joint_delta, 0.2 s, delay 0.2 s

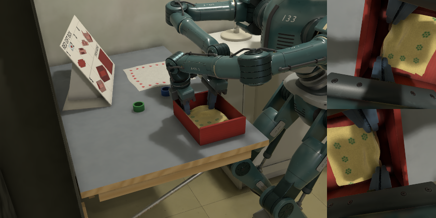R joints 93 23 -106 121 -99 83 -79, 339 -62 807, 10 -11 -99, -3 -99 10, 2. L joints 90 4 -102 76 104 -76 -113, 436 -66 806, -17 -11 -98, 3 99 -12, 3. Torso joints 299. Base. Camera 919 1026 1488, -30 -82 -49, -92 37 -7

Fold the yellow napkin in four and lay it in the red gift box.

R499500499500499500500514 L500500500500500500500512 B500500500
